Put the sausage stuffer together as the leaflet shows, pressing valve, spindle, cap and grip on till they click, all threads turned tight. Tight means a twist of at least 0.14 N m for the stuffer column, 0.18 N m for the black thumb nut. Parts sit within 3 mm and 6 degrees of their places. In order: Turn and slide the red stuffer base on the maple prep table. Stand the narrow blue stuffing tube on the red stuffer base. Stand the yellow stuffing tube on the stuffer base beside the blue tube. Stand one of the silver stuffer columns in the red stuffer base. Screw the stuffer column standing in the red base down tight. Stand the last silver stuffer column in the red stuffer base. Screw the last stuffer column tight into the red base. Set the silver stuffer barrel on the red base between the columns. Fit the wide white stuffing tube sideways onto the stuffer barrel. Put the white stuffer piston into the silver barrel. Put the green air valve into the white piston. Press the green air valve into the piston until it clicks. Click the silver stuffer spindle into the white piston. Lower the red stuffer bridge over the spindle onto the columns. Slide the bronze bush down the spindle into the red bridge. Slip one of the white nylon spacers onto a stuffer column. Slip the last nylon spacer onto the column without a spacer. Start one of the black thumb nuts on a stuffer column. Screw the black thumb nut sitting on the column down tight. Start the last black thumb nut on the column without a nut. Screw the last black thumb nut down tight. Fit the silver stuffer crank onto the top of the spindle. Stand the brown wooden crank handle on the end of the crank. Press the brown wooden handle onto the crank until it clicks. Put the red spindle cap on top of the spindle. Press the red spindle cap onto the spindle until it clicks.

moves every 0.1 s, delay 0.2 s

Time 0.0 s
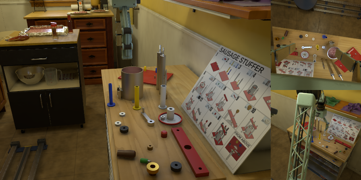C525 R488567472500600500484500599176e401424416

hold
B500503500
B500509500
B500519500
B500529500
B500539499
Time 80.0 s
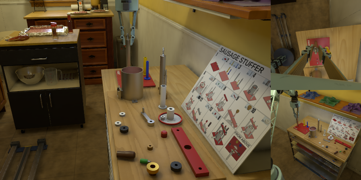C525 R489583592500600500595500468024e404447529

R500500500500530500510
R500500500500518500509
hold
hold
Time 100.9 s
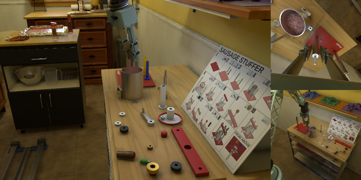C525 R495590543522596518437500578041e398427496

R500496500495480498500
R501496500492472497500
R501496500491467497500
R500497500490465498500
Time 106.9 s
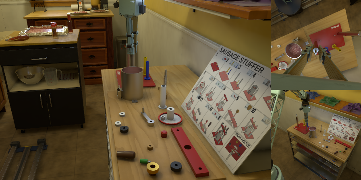C525 R495583543499600500550500586024e405434502

R502500500500542499500
R501500500500542500500
R501500499500542500500
R501500499500542500500
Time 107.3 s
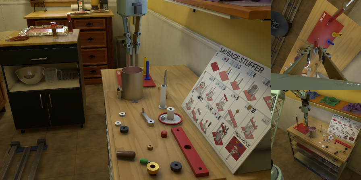C525 R495583544500600500594500533024e405434502

R501500499500542500500
R501500499499542500500
R501500499499542500500
R501500499500541500500
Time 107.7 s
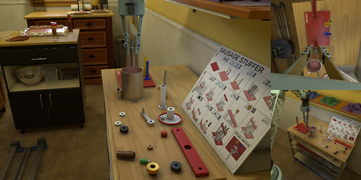C525 R496583543500600500596500471024e405434502

R500500499500536500500
R500500500500530500510
R500500500500518500509
hold
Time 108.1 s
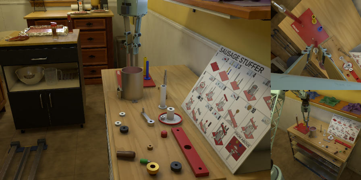C525 R496583543500600500568500426024e405434502

hold
hold
hold
hold
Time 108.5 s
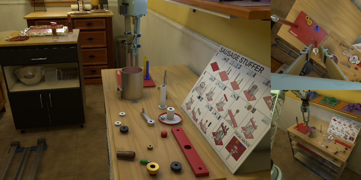C525 R496583543500600500563500423033e405434502

hold
R500500500500488500500
R500500500500475500500
R500500500500465500500
R500500500500460500500
R500500500500459500500
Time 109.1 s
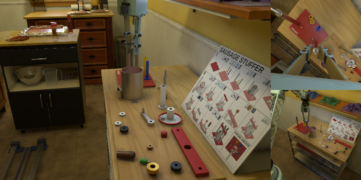C525 R496583543500600500580500440033e405434502

R500500500500458500500
R500500500500458500500
R500500500500458500500
R500500500500458500500
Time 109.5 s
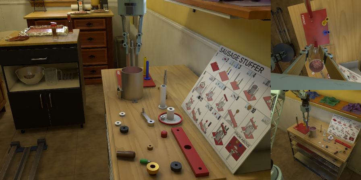C525 R496583543500600500600500505033e405434502

R500500500500458500500
R500500500500458500500
R500500500500458500500
R500500500500458500500
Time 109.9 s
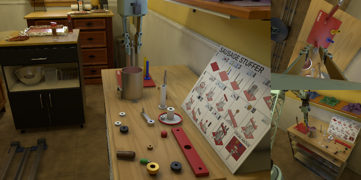C525 R496583543500600500578500563033e405434502

R500500500500459500500
R500500500500459500500
R500500500500458500500
R500500500500458500500
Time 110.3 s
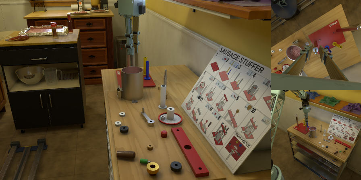C525 R496583543500600500534500594033e405434502

R500500500500458500500
R500500499500458500500
R500500499500458500500
R500500500500458500500
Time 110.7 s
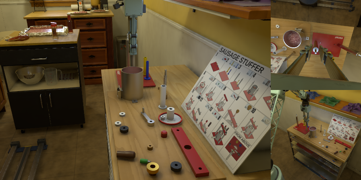C525 R496583543500600500465500593033e405434502

R500500501500458500500
R500500500500458500500
R500500500500459500500
R500500500500459500500
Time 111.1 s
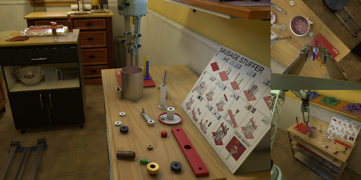C525 R496583543500600500421500561033e405434502

R500500500500458500500
R500500500500458500500
R500500500500458500500
R500500500500458500500
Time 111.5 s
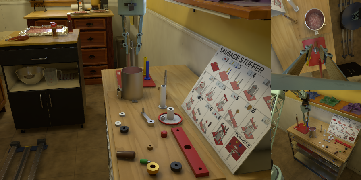C525 R496583543500600500400500504033e405435502

R500500500500458500500
R500500500500458500500
R500500500500458500500
R500500500500458500500
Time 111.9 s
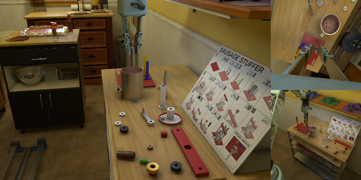C525 R496583543500600500422500438033e405435502

R500500500500458500500
R500500500500459500500
R500500500500459500500
R500500500501463500500
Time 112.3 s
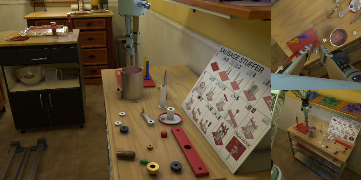C525 R496583543500600500473500404033e405435503

R500500500501470500467
R500500500500483500500
R500500500
hold
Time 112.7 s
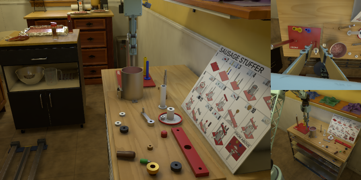C525 R496583543500600500516500401028e405434502

hold
R500500500500500500500
hold
hold
